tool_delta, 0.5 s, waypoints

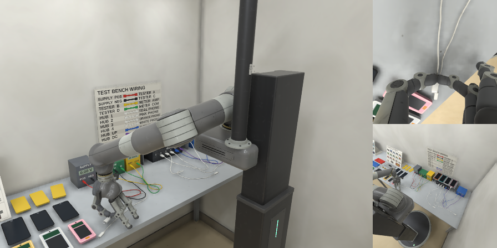R -311 693 926, 2 100 0, 97 -2 -24, 0, tips 0 -7 157, 30 104 172, 0 14 159, -30 102 174. Base. Camera 721, 0 30 96, 100 -1 0

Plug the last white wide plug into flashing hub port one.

R500500482t500502498i500491504m500496499r500507495
